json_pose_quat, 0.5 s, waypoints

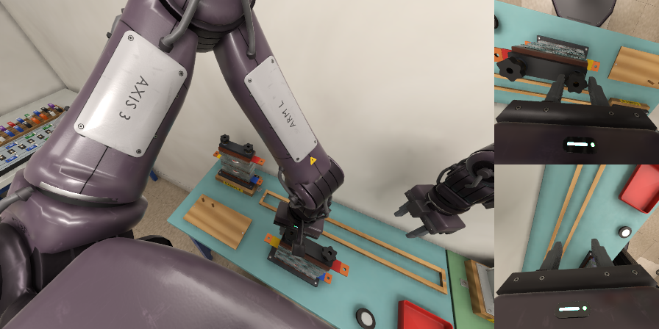R 518 -261 265, 0 0 -100, -87 -50 0, 52. L 347 13 239, -1 0 -100, -13 99 0, 41. Base. Camera 123 32 779, 56 31 -77, 48 -88 0
{"right": {"position": [0.518, -0.261, 0.265], "rotation": [0.002, -0.865, 0.501, 0.001], "gripper": 0.052}, "left": {"position": [0.347, 0.013, 0.239], "rotation": [0.006, 0.063, -0.998, 0.001], "gripper": 0.041}, "base": [0.000, 0.000, 0.000]}

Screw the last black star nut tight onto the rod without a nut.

{"right": {"position": [0.519, -0.261, 0.265]}, "left": {"position": [0.348, 0.016, 0.239], "rotation": [0.000, 0.063, -0.998, 0.001], "gripper": 0.052}}
